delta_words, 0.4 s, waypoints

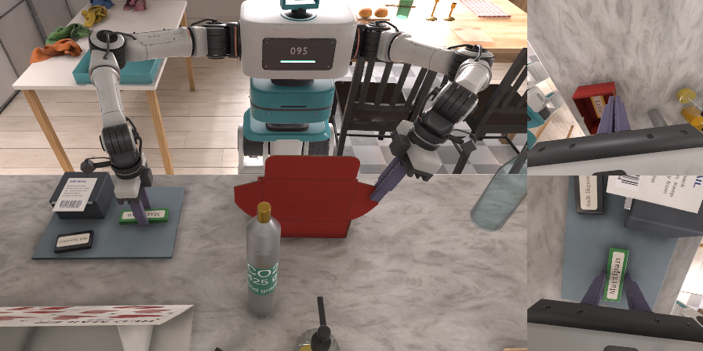R -304 753 607, 0 100 1, -7 -1 100, 41. L 268 603 554, -33 95 -1, 1 -1 -100, 2. Base. Camera 776, 1 70 71, 100 -2 0

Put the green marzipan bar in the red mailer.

R right 2 up 23 tipaway 0 close 3 L right 0 tipaway 0 close 1 B500500500
